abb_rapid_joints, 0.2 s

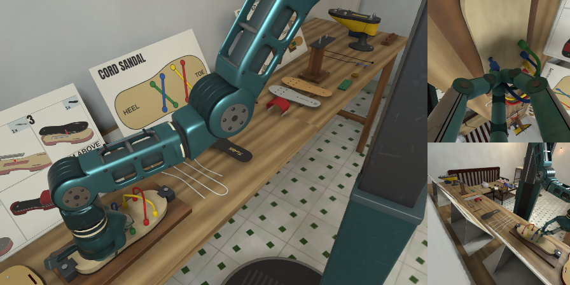R joints -60 25 59 4 -85 115, 335 305 87, 31 -51 -80, 48 -64 59, 0, tips 0 -4 153, 8 5 154, -8 4 155. Torso joints 833. Base. Camera -73 564 669, 42 -67 -62, -85 -52 -1
MoveAbsJ [-60.0,25.4,59.2,4.3,-85.5,114.6], vmax, fine, tool0;
g_MoveTo 0.0;
Set_thumb [0.0,-3.5,152.7];
Set_index [7.9,4.6,154.1];
Set_middle [-7.6,4.4,155.4];
Set_torso [832.9];
Set_base [0.0,0.0,0.0];

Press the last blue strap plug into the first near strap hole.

MoveAbsJ [-59.9,25.5,58.2,4.4,-84.5,114.4], vmax, fine, tool0;
g_MoveTo 7.3;
Set_thumb [0.0,8.6,146.0];
Set_index [-10.4,-5.5,142.6];
Set_middle [13.3,-7.6,142.2];
Set_base [-0.2,0.0,0.0];
